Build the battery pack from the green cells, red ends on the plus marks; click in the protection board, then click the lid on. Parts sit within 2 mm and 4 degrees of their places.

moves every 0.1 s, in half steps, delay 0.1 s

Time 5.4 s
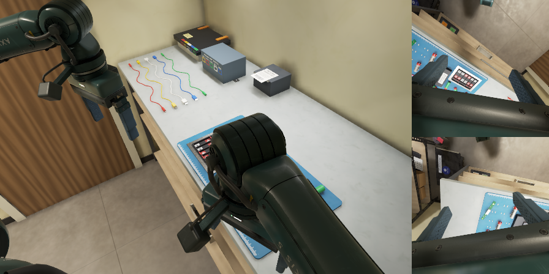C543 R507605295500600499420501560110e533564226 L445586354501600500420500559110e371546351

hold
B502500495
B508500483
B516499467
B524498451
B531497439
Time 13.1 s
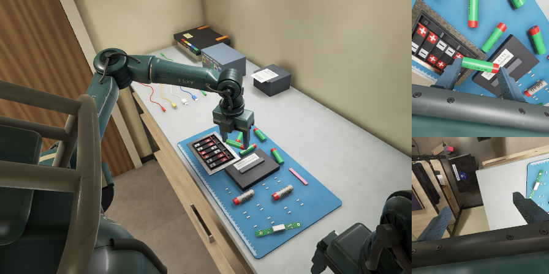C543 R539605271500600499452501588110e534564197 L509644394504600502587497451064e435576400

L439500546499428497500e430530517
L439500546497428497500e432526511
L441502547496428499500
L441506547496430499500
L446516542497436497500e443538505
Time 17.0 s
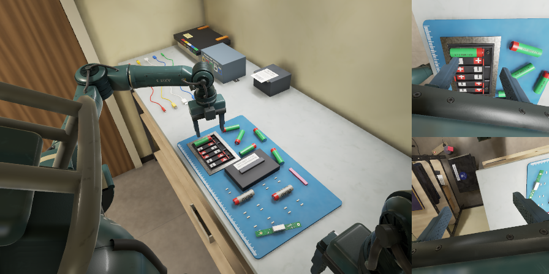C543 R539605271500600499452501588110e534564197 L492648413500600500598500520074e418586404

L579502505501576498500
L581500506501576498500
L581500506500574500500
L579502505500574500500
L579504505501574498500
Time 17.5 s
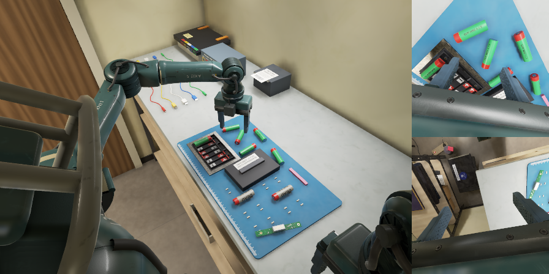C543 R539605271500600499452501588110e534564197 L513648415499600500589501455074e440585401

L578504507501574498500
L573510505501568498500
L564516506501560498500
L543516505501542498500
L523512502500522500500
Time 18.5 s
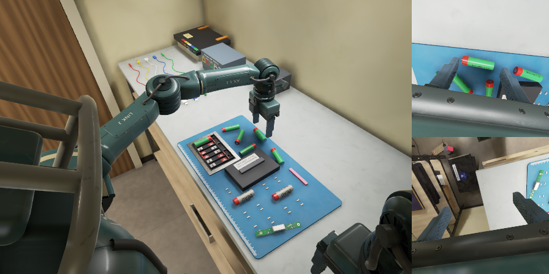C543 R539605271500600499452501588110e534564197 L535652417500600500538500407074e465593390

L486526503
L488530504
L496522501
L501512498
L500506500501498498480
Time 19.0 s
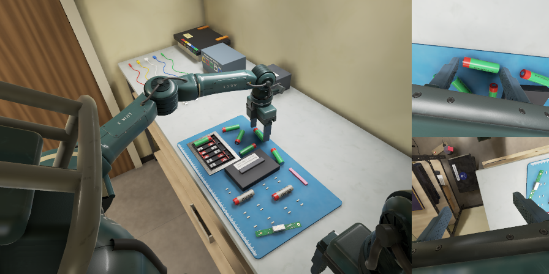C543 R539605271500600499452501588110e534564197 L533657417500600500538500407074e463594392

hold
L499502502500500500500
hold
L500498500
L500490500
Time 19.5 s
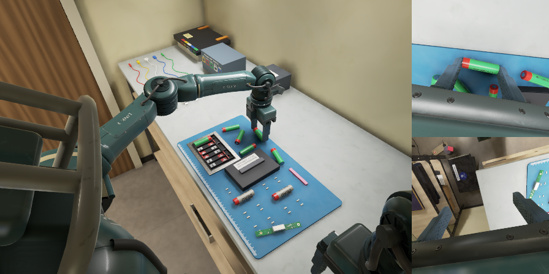C543 R539605271500600499452501588110e534564197 L533657417500600500538500408064e463595392

L500476500
L500456500
L500442500501502498500
L492450499501508498500
L480468497503518499500
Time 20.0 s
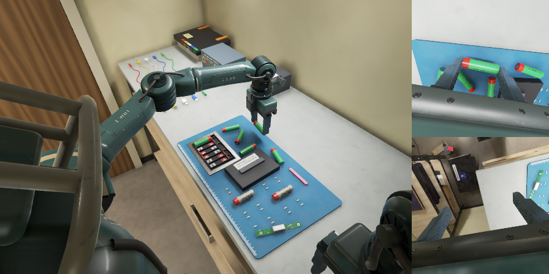C543 R539605271500600499452501588110e534564197 L533648417501600500537500407064e462591392

L460486492503534499500
L442494490501550498500e426480535
L428498487501560498500
L424498485503566499500
L424500485503568499500
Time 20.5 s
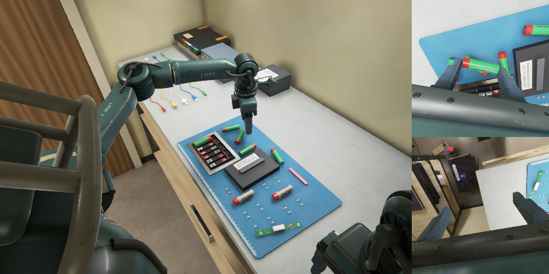C543 R539605271500600499452501588110e534564197 L520645414503600502499502400064e447586399

L424500485503568499500
L422500487503566499500
L422498487504566499500
L424502487504566501500
L426508486504566501500
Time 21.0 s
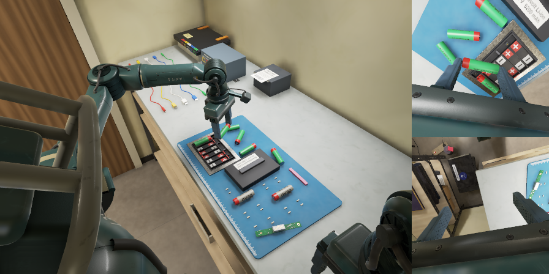C543 R539605271500600499452501588110e534564197 L500645411505600503442505419064e424588405

L435518487504560501500
L445526488504550499500
L464526493503532499500
L480518497501516498500
L492508499500506500500
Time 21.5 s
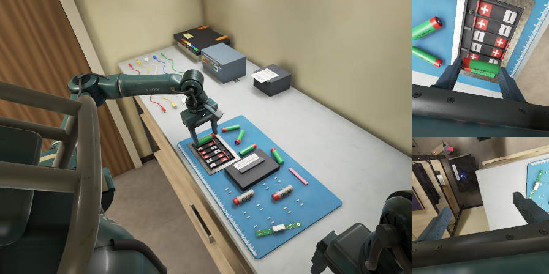C543 R539605271500600499452501588110e534564197 L486650408507600504413508451064e408593405

hold
hold
L502514501e504492499
L502524501502498501500e506494500
L498522499e500502500
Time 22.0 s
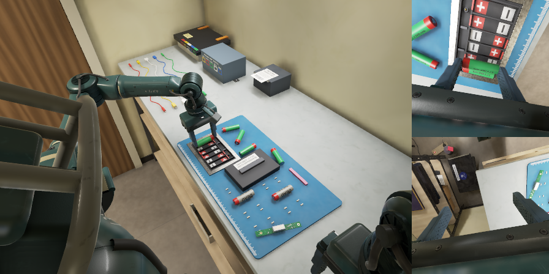C543 R539605271500600499452501588110e534564197 L485653408507600504413507452064e407593405

L496514499500500500500
L496510499496500505500
L500510500494500511500
L502516501494500511500
L502518501497500508500
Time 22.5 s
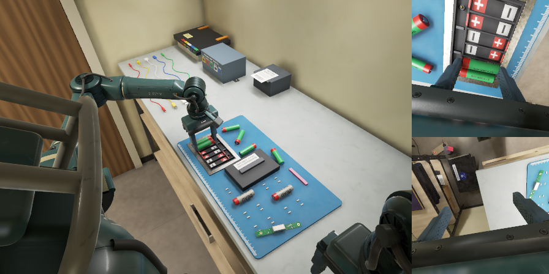C543 R539605271500600499452501588110e534564197 L485657408502600501413502451064e409593405

L500516500
L500514500
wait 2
L500506500
L500502500500500500510
L500500500501500498507
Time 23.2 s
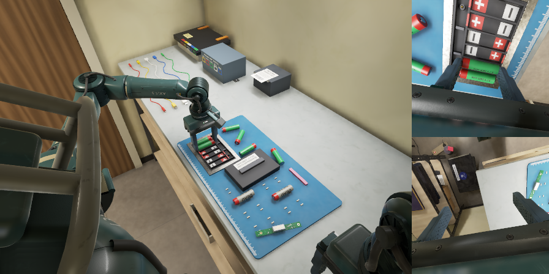C543 R539605271500600499452501588110e534564197 L485657408499600501413500451064e412593405

hold
hold
L500498500
L500492500
L501482503
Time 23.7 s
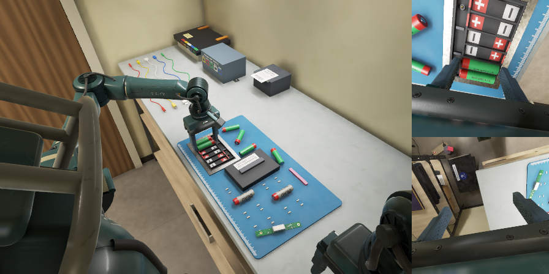C543 R539605271500600499452501588110e534564197 L485657408500600501413501451071e411593405

L510466508498504499500
L522458516498508499503
L541464534500514500500
L559478547500518500500
L572494558499522502500
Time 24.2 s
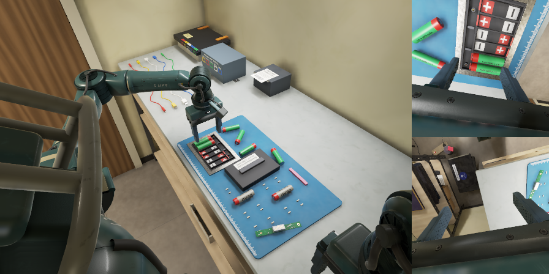C543 R539605271500600499452501588110e534564197 L490649412501600500410501456074e415591405

L577504562500524500500
L571512558500524500500e585498488
L559516549501520498500e575500487
L537516533501512498500e548504490
L520512516501506498500e527506495
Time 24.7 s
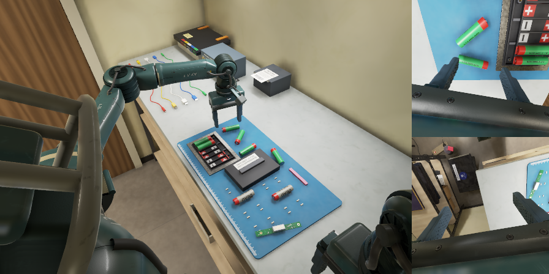C543 R539605271500600499452501588110e534564197 L507650426500600499403499474074e436590403

L506506506e509504499
hold
hold
hold
L495514502
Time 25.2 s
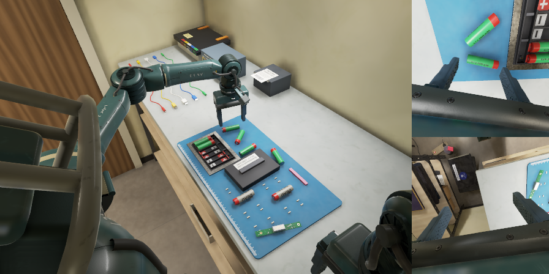C543 R539605271500600499452501588110e534564197 L510652428500600500403500477074e440591402

L489528502
L490532503
L496524501
L500514500
L500506500
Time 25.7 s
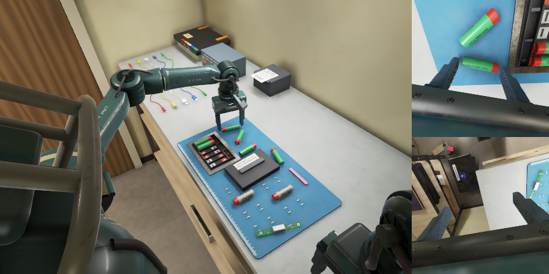C543 R539605271500600499452501588110e534564197 L508657429500600500403500477074e438593403

L500502500
L500502500500500500480
hold
L500500500
hold
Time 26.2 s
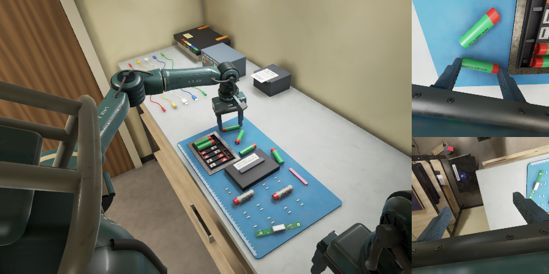C543 R539605271500600499452501588110e534564197 L508658429500600500403500477065e438593403

L500498500
L500488500
L500476500
L500456500499500502500
L499442497
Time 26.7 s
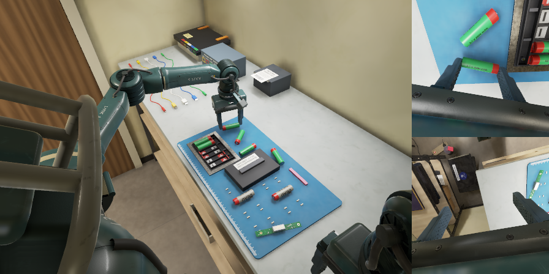C543 R539605271500600499452501588110e534564197 L508655429500600500403500477064e438592403

L493448489499498504500
L480466478499494504500
L464486459499488504500
L450496439499482504500
L440502425501476504500
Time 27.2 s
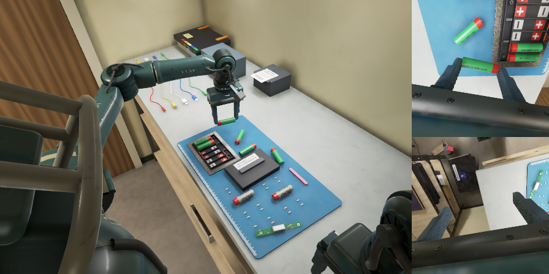C543 R539605271500600499452501588110e534564197 L503646422497600499404497471064e434588403

L437508422501474504500
L441518428499478504500e441504504
L450526439496482505500
L468524461498488506500
L484520479499492504500
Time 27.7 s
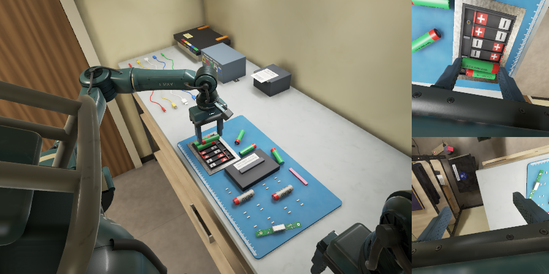C543 R539605271500600499452501588110e534564197 L489649405495600498412494453064e418589405

L495510492
hold
L500500500
hold
L500502500
L499512502
L499522502499500502500
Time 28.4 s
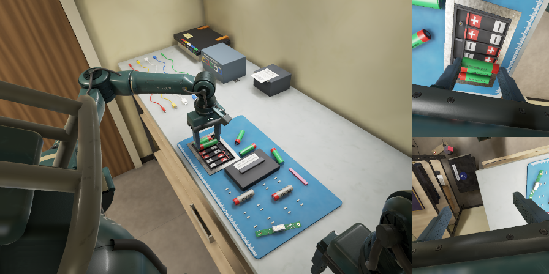C543 R539605271500600499452501588110e534564197 L488651403494600497413493451064e417590405

L501520503
L506514502500500500500
L504510501505500493500
L500510500506500489500
L498514499506500489500
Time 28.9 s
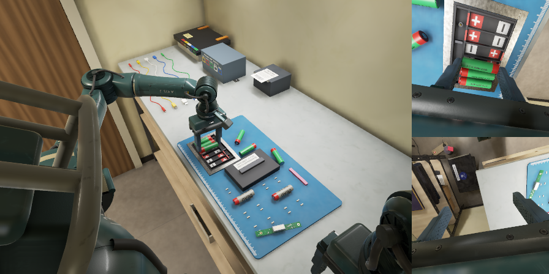C543 R539605271500600499452501588110e534564197 L488656403494600498413494452064e417592405

L498518499502500494500
L498516499
hold
hold
L498506499
L498502499500500500510
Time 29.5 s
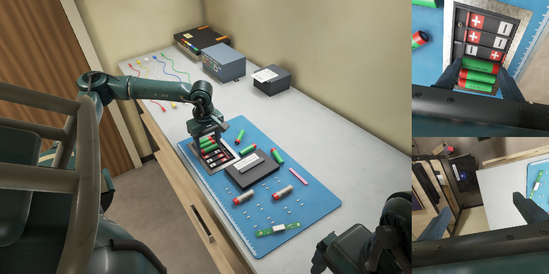C543 R539605271500600499452501588110e534564197 L488657403500600501413500451064e414593406

L498500499500500500507
hold
hold
L500498500
L500492500
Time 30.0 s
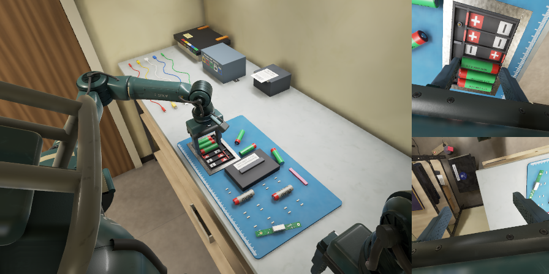C543 R539605271500600499452501588110e534564197 L488657403500600501413500451071e414593406

L502482501
L511466504500494500500
L526458511500484500503
L550464520500468500500e548472496
L571478528498456499500e570472494
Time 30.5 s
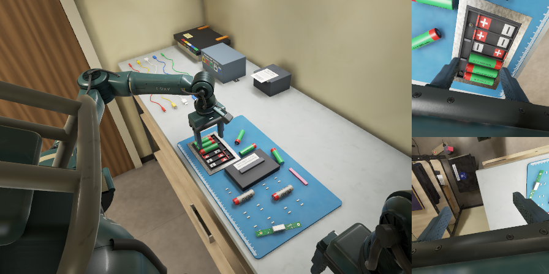C543 R539605271500600499452501588110e534564197 L491650405500600501417500445074e416591405

L587490536500446500500e586484491
L591504537500442500500e594498487
L584514533500446500500e589502483
L569518527500456500500
L544516518501472498500
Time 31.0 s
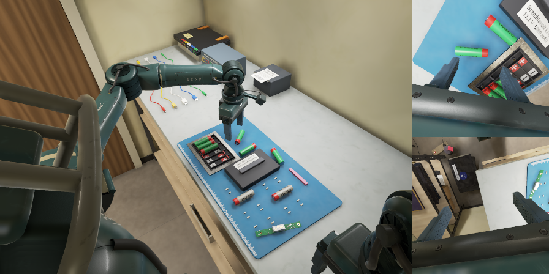C543 R539605271500600499452501588110e534564197 L513650414499600500451499413074e437588403

L522512510501486498500
L509504505501494498500
hold
hold
hold
hold
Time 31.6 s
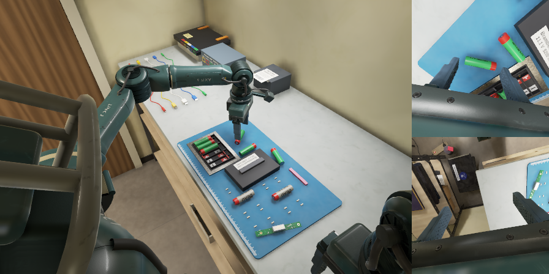C543 R539605271500600499452501588110e534564197 L517651416500600500460500408074e444589401

L493514502
L489528502
L489532502
L497524501
L500514500
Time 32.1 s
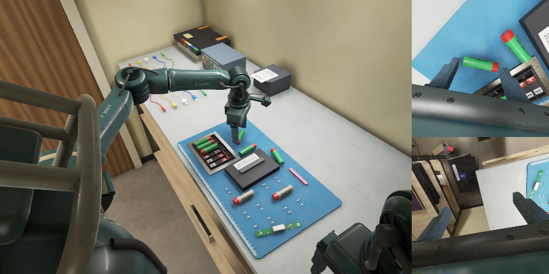C543 R539605271500600499452501588110e534564197 L515656416500600500460500408074e443590401

L500506500500500500480
L500502500
hold
hold
L500498500
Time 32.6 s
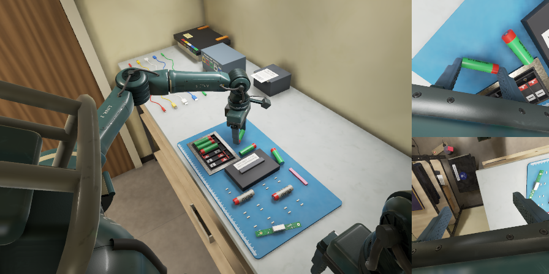C543 R539605271500600499452501588110e534564197 L515658416500600500460500408064e443591402

L500490500
L500476500
L500456500499500502500
L498442499499502504500
L490450492499508504500
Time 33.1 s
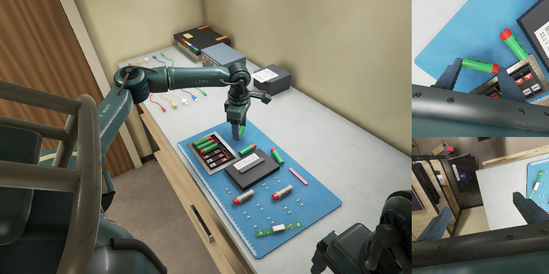C543 R539605271500600499452501588110e534564197 L515651416499600500460500409064e443590401

L478468484499516504500
L457484472499530504500
L438494459497544503500
L425502449497556503500e427498514
L422510446495558502500e426502511
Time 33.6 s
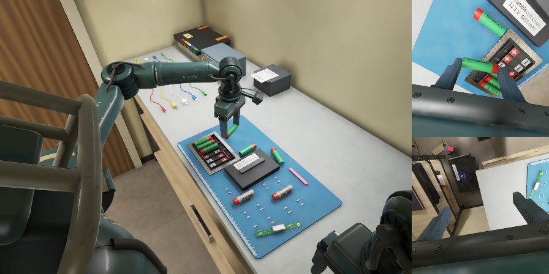C543 R539605271500600499452501588110e534564197 L505645409497600499438497422064e435587403

L429520449495554502500
L440526459495544502500
L461524473497528503500
L479516486497514503500
L493508495499506504500
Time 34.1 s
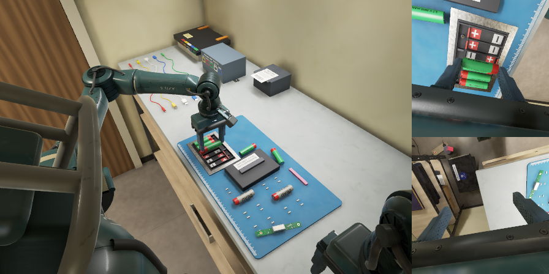C543 R539605271500600499452501588110e534564197 L491650399494600498413494451064e420589405

L498504499
hold
hold
L500512500
L502522501
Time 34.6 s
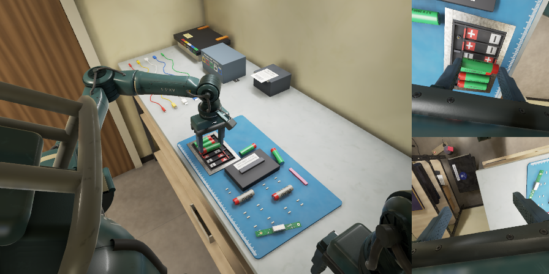C543 R539605271500600499452501588110e534564197 L490651398493600497413492452064e420589405

L504522501
L505514504
L501510503502500494500
L500510500506500489500
L500514500506500489500
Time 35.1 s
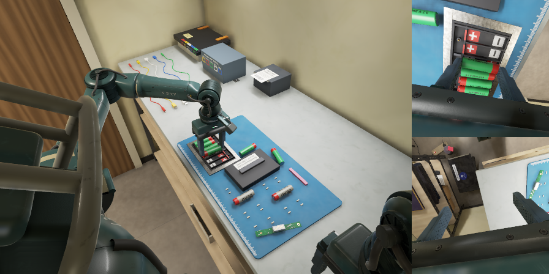C543 R539605271500600499452501588110e534564197 L491656399495600498412495452064e420591405

L498516499503500492500
L498516499
hold
hold
L500506500
L500502500499500502510
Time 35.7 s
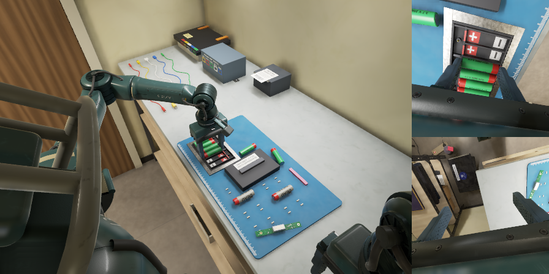C543 R539605271500600499452501588110e534564197 L491657398500600501412500452064e417592406

L500500500500500500507
hold
hold
L500498500
L500490500
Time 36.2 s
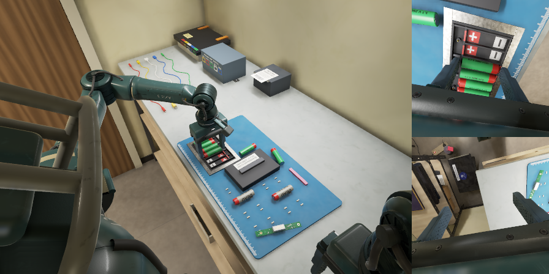C543 R539605271500600499452501588110e534564197 L491657398500600501412500452071e417592406

L503480499500498500500
L514464497500490500500
L532456495500478500503
L558464491499458502500e558472493
L579482486499442502500e583470488
